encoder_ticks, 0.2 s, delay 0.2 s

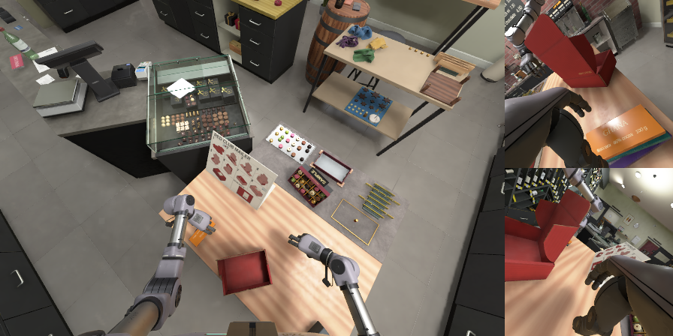R joints -39 18 114 65 -47 -73, 210 -209 1022, 13 20 -97, 57 79 24, 56, tips 15 11 125, 24 82 125, 5 83 125, -11 40 66, -27 38 59. L joints 1 7 79 39 -101 -122, 301 248 968, 0 0 -100, 51 86 0, 82, tips 14 2 124, 25 -95 126, 5 -95 126, -11 -40 66, -27 -38 59. Torso joints 796. Base. Head 0 66. Camera 220 0 1886, 41 0 -91, 0 -100 0
1603,2251,3347,2791,1509,1215,56,15,11,125,24,82,125,5,83,125,-11,40,66,-27,38,59,2056,2131,2951,2488,904,659,82,14,2,124,25,-95,126,5,-95,126,-11,-40,66,-27,-38,59,796,0,0,2048,2048,2799

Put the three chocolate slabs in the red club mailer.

1602,2251,3347,2790,1510,1214,57,16,11,124,24,82,126,5,83,125,-11,40,66,-27,38,59,2054,2132,2952,2490,905,658,82,15,2,124,25,-95,125,5,-95,125,-11,-40,67,-27,-38,59,796,-2,1,2049,2048,2800
